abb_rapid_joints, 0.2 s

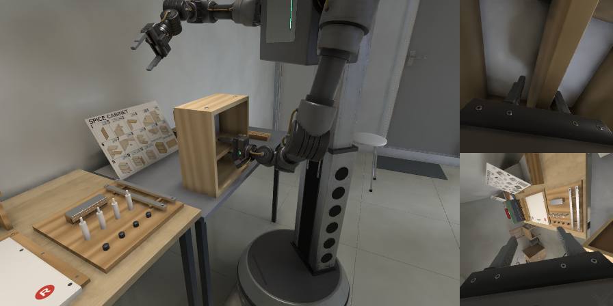R joints 97 52 -98 121 -34 -18 17, 583 -163 1247, 58 58 -58, -41 -40 -82, 80. L joints 17 7 -113 71 63 4 -56, 321 -111 894, 67 -74 2, -2 1 100, 45. Torso joints 918. Base. Camera 524 823 1279, -23 -89 -40, -97 26 -3
T_ROB_R: MoveAbsJ [97.3,52.5,-98.2,121.3,-33.9,-17.7,16.6], vmax, fine, tool0;
T_ROB_R: g_MoveTo 80.0;
T_ROB_L: MoveAbsJ [17.0,7.1,-113.1,71.5,63.4,3.6,-56.1], vmax, fine, tool0;
T_ROB_L: g_MoveTo 44.8;
Set_torso [918.4];
Set_base [0.0,0.0,0.0];

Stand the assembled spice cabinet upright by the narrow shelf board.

T_ROB_R: MoveAbsJ [97.4,52.4,-98.2,121.4,-34.0,-17.8,16.8], vmax, fine, tool0;
T_ROB_L: MoveAbsJ [14.5,12.5,-115.3,77.2,66.9,6.1,-59.3], vmax, fine, tool0;
Set_base [0.1,0.0,0.0];
